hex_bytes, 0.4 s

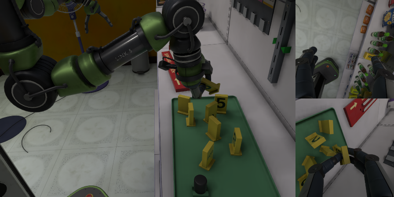R 122 333 535, 38 73 58, 26 -68 69, 6, tips 0 -12 144, 12 11 146, -12 11 146. L -330 384 1335, 9 99 12, 99 -10 12, 126, tips 0 75 145, 12 -74 147, -12 -74 147. Base. Camera 1438, -6 57 82, 100 10 0

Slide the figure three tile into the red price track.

98D9C79C06AB81EB3FFFF800800800800800800800800800800800800800800800000800800800800800800800800800800800800
